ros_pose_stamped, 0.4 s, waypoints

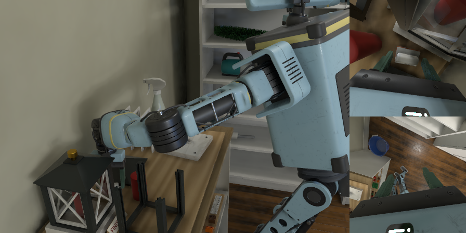R 301 -503 339, 0 0 -100, -50 -87 0, 77. L 419 587 51, -14 16 -98, 77 64 0, 76. Base. Camera -410 1116 783, 62 -65 -45, -74 -67 -5
right_pose: {position: {x: 0.3006, y: -0.5028, z: 0.3387}, orientation: {x: 0.966, y: -0.258, z: 0.003, w: 0.001}}
right_gripper: {position: 0.0767}
left_pose: {position: {x: 0.4186, y: 0.5869, z: 0.0507}, orientation: {x: -0.421, y: -0.901, z: -0.042, w: 0.095}}
left_gripper: {position: 0.0759}
base: {forward: 0.0000, left: 0.0000, turn_left: 0.000}

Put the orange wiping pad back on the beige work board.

right_pose: {position: {x: 0.3007, y: -0.5028, z: 0.3386}, orientation: {x: 0.966, y: -0.258, z: 0.003, w: 0.001}}
left_pose: {position: {x: 0.4188, y: 0.5865, z: 0.0507}, orientation: {x: -0.420, y: -0.901, z: -0.042, w: 0.095}}
left_gripper: {position: 0.0446}
base: {forward: -0.0001, left: 0.0001, turn_left: 0.000}
